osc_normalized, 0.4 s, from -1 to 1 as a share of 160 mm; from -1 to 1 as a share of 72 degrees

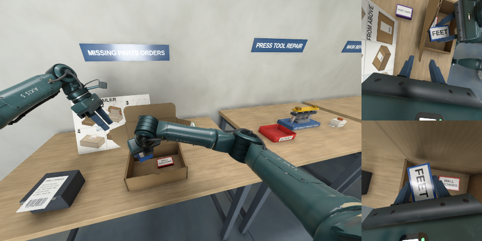R 536 44 120, 49 19 -85, 36 -93 -1, 54. L 604 171 236, -2 -41 -91, -100 2 1, 40. Base. Camera 118 -21 490, 85 -21 -48, -24 -97 0

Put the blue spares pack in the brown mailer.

[0.009, 0.013, -0.113, 0.000, 0.000, 0.000, 0.06, 0.000, 0.000, 0.000, 0.000, 0.000, 0.000, 0.28, 0.000, 0.000, 0.000]
